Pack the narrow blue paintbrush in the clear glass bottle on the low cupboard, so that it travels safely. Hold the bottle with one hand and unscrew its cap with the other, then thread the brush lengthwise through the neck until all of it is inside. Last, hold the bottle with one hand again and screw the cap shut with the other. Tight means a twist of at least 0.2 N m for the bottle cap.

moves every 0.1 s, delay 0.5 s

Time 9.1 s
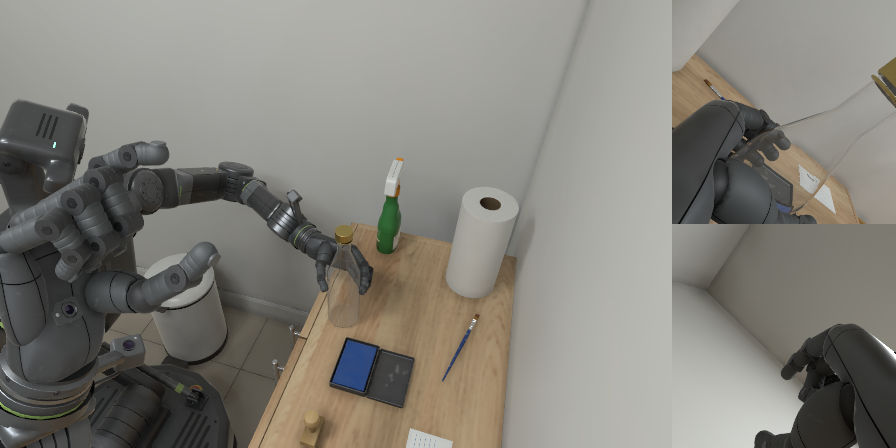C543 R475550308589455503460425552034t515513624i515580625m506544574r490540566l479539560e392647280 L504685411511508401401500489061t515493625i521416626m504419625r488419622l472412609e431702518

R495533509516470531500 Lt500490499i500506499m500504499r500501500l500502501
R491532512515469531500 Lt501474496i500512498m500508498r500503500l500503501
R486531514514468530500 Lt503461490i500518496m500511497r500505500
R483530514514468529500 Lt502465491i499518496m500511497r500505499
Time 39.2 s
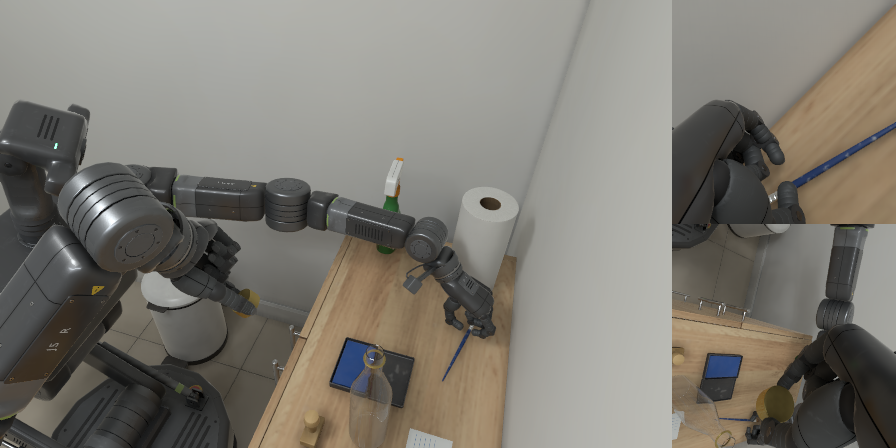C543 R470618346564577500453539579016t515525624i515567625m507545562r490543556l478542551e402618302 L567713401507599492417511555007t517469606i518437608m506457574r490460566l478461560e473669451

L498502500i500505500
Li500505500
Li500505500
L498501500t500499501i500505500
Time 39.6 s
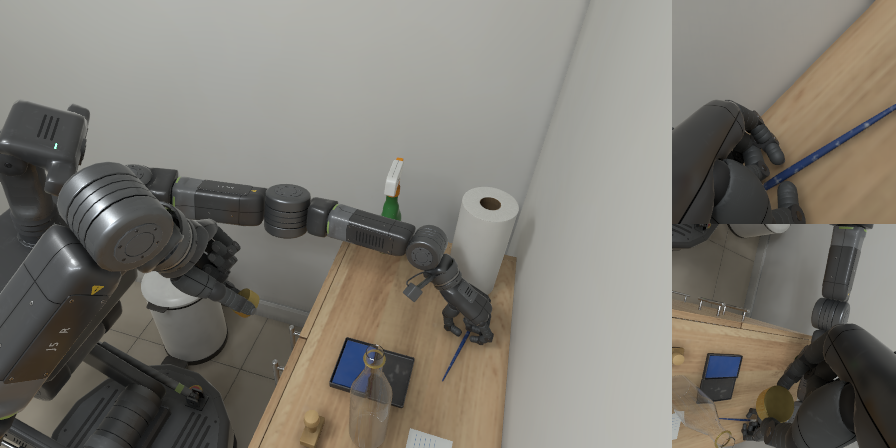C543 R470618347564577500453539579016t515525624i515567625m507545562r490543556l478542551e402618302 L567717401506599492417510555007t517469606i518437608m506457574r490460566l478461560e473670450

Lt500498501i500505500
Lt500501500i500501499
Lt501499499i501503498m500500498r500500498l501500498
Lt501498498i501503497m500500497r500500497
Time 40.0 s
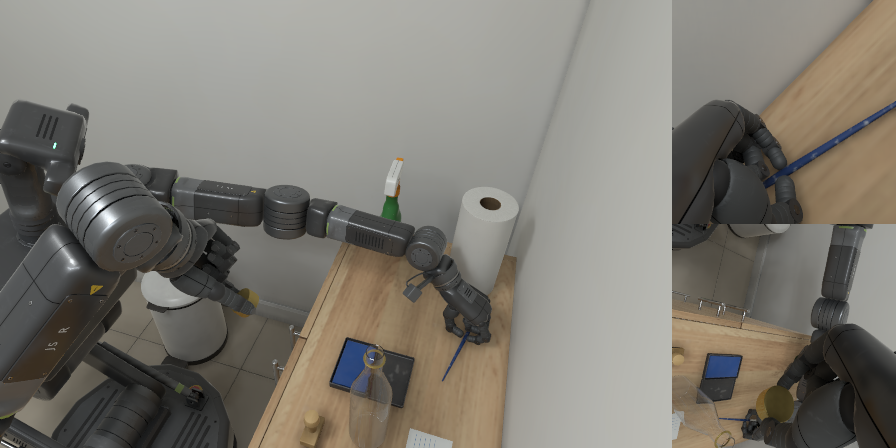C543 R470618346564577500453539579016t515525624i515567625m507545562r490543556l478542551e403618302 L567717401507599492417510555000t517464605i518443608m506457574r490460566l478461560e473671450

Lt501497499i501504498m500500497r500500497l501500497
Lm500500497r500500497
L498499500m500500497r500500497l500500498
L498496500m500500497r500500497l500500498
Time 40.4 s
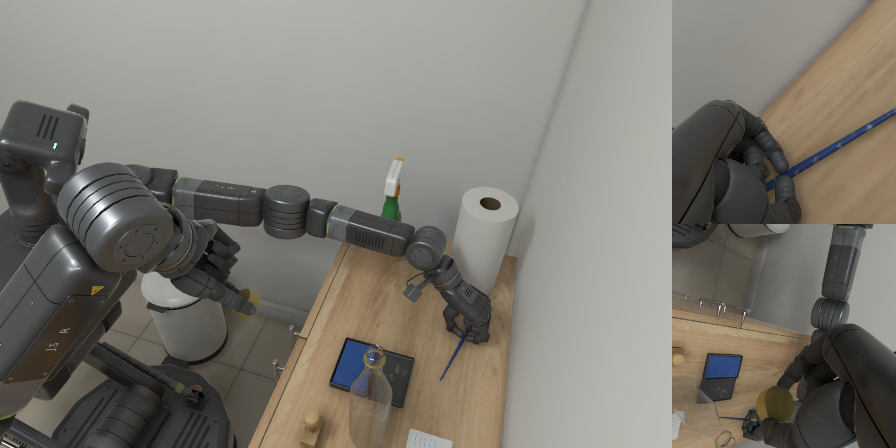C543 R470618346564577500453539579016t515525624i515567625m507545562r490543556l478542551e403618302 L567717401507599492417510555000t517464606i519446609m506457574r490460566l478461560e473671450

L498492500
L497489500m500500497r500499497l500499498
Rt501515496i502487497 L497487501
L497486501
